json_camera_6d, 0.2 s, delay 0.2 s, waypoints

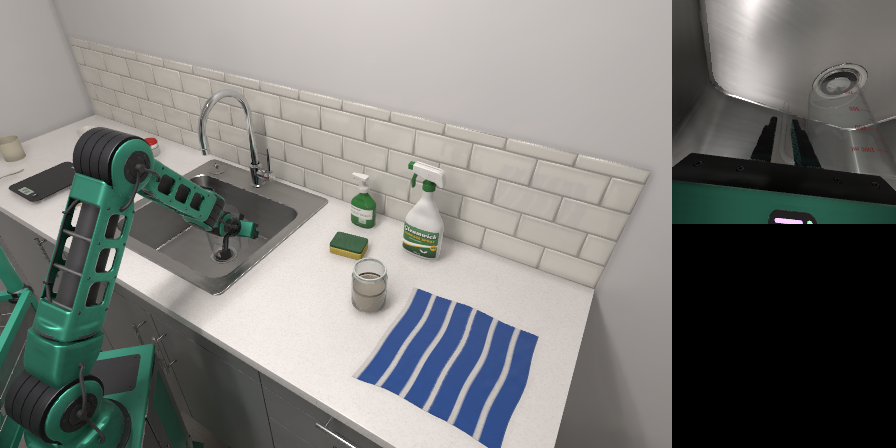R -283 31 1448, 15 14 98, -97 -15 17, 26. Camera 1713, -2 -80 -60
{"arm": {"position": [-0.283, 0.031, 1.448], "rotation": [-0.173, 0.978, -0.112, -0.973, -0.153, 0.170], "gripper": 0.026}}

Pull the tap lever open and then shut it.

{"arm": {"position": [-0.285, 0.029, 1.435], "rotation": [-0.181, 0.976, -0.117, -0.972, -0.159, 0.173], "gripper": 0.026}}
